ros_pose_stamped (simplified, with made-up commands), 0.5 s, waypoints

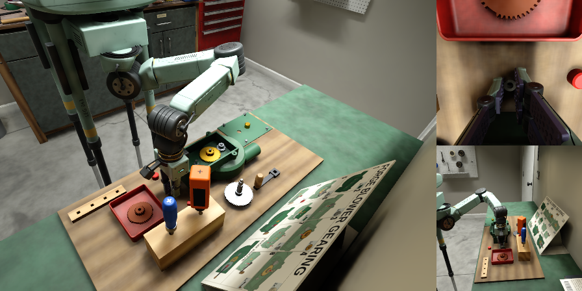R 611 -82 32, 0 0 -100, -100 0 0, 13. Camera 994 -318 623, -51 54 -68, 67 74 8
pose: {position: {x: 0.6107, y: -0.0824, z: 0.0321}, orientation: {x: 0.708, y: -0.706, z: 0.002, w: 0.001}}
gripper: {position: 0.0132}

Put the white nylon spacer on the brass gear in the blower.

pose: {position: {x: 0.5494, y: -0.0576, z: 0.1974}, orientation: {x: 0.708, y: -0.706, z: 0.002, w: 0.001}}
gripper: {position: 0.0001}
